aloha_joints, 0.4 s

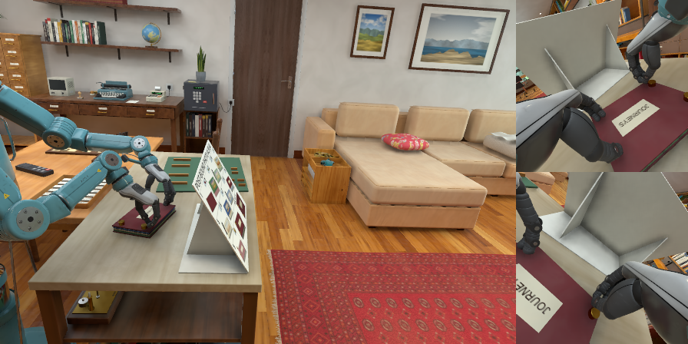R joints 25 9 -39 97 -19 -97 73, 485 -159 846, 4 -3 -100, 76 -65 5, 0, tips 20 44 122, 23 55 125, 4 53 123. L joints 49 2 -36 48 63 -58 -30, 551 -8 841, -21 -27 -94, -66 75 -7, 58, tips 19 -11 124, 21 -83 125, 6 -84 125. Torso joints 359. Base. Camera 293 -1109 1388, 49 79 -36, 86 -51 6
[0.859, 0.037, -0.630, 0.840, 1.097, -1.007, -0.525, 0.60, 0.019, -0.011, 0.124, 0.021, -0.083, 0.125, 0.006, -0.084, 0.125, 0.441, 0.162, -0.683, 1.685, -0.339, -1.696, 1.282, 0.00, 0.020, 0.044, 0.122, 0.023, 0.055, 0.125, 0.004, 0.053, 0.123, 0.359, 0.000, 0.000, 0.000]

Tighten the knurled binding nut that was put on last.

[0.856, 0.034, -0.630, 0.818, 1.098, -0.999, -0.541, 0.61, 0.015, -0.010, 0.124, 0.021, -0.084, 0.125, 0.004, -0.083, 0.125, 0.434, 0.219, -0.686, 1.773, -0.270, -1.663, 1.172, 0.51, 0.015, 0.014, 0.125, 0.021, 0.078, 0.125, 0.004, 0.078, 0.125, 0.359, 0.000, 0.000, 0.000]
